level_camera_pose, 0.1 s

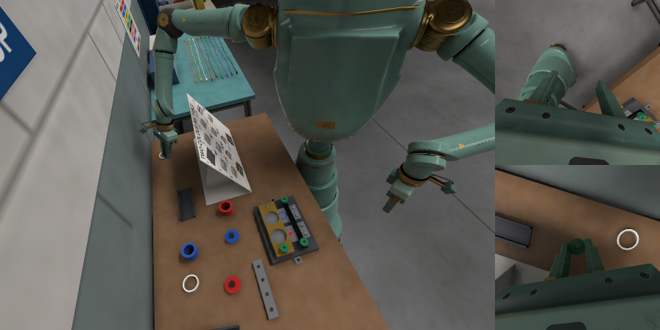R -422 697 690, -24 94 -25, -72 0 69, 25. L 393 664 383, 0 100 0, -72 0 -69, 66. Base. Camera 806, -7 76 65, 100 10 0
R395674423476594475428500569025 L598666346500600500428500431066 B500500500

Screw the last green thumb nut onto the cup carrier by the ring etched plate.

R399673414484594470412500547001
